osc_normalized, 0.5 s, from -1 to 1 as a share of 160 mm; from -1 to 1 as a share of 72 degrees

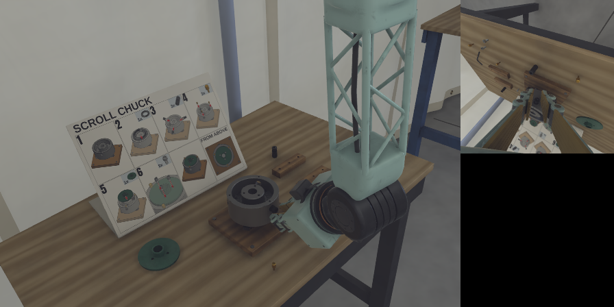R 402 -488 951, -24 -71 -67, 94 0 -34, 22. Camera 922 -4 1597, -52 -65 -56, -75 66 -8

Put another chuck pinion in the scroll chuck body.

[0.000, 0.031, 0.004, -0.002, 0.000, 0.001, 0.90]
